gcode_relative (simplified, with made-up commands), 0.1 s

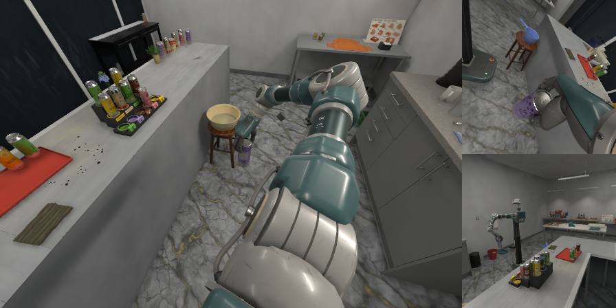R 314 -589 160, 0 -1 -100, 39 92 -1, 49, tips 14 16 124, 24 80 125, 6 80 125, -11 42 56, -22 42 51. Base. Head -60 47. Camera 92 -78 713, 34 -58 -74, -87 -50 0

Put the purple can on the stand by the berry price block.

G91 G1 X0.0 Y0.0 Z0.0 A0.0 B0.0 C0.0 S34.4
M100 (base) 7.2 -17.2 0.0
